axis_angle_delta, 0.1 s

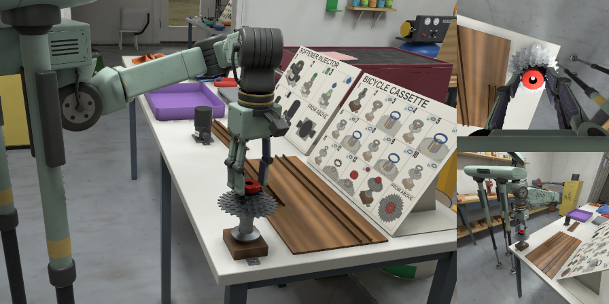R 367 -402 953, 0 0 -100, -97 24 0, 49. Base. Camera -237 -908 1322, 68 63 -37, 70 -72 5

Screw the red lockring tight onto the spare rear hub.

position: 0.0 0.1 0.1; rotation: 0.00 0.00 1.00 12.5
base: 0.0 0.0 0.0
